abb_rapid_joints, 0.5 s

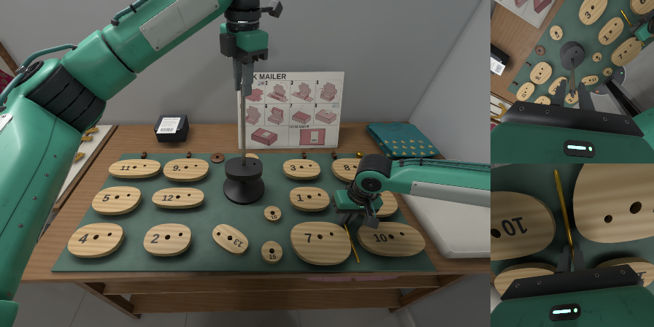R joints 89 60 -110 118 79 -71 59, 486 -298 822, 1 1 -100, -1 100 1, 7. L joints 98 10 -68 74 92 -115 -172, 621 6 1173, 0 1 -100, -84 -54 0, 24. Torso joints 602. Base. Head 0 44. Camera 138 -1 1397, 72 0 -70, 0 -100 0
T_ROB_R: MoveAbsJ [88.8,60.4,-109.8,117.8,78.8,-71.3,58.8], vmax, fine, tool0;
T_ROB_R: g_MoveTo 7.1;
T_ROB_L: MoveAbsJ [98.3,10.3,-67.6,74.2,91.6,-115.4,-171.6], vmax, fine, tool0;
T_ROB_L: g_MoveTo 23.8;
Set_torso [601.8];
Set_base [0.0,0.0,0.0];
Set_head [0.2,43.9];

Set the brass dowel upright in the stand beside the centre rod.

T_ROB_R: MoveAbsJ [93.5,63.6,-107.0,122.2,80.5,-73.2,57.3], vmax, fine, tool0;
T_ROB_R: g_MoveTo 0.1;
T_ROB_L: MoveAbsJ [108.4,12.9,-84.1,74.4,104.9,-104.3,-127.2], vmax, fine, tool0;
Set_head [0.3,43.9];
